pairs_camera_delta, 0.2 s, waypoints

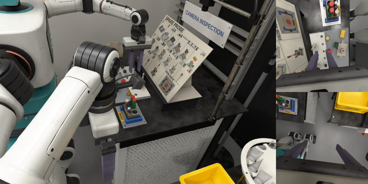R -93 149 486, -10 77 63, 35 62 -70, 128. L -17 -117 978, -9 77 63, -93 15 -32, 33. Base. Camera 653, 9 -77 -63

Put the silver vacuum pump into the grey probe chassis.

R: position x=+0 y=+0 z=+0 rotation rx=-0.1 ry=+0.0 rz=+0.0 | L: position x=-2 y=-33 z=+48 rotation rx=+0.3 ry=-0.1 rz=+0.0 | base forward=+0 left=+0 turn_left=+0.0
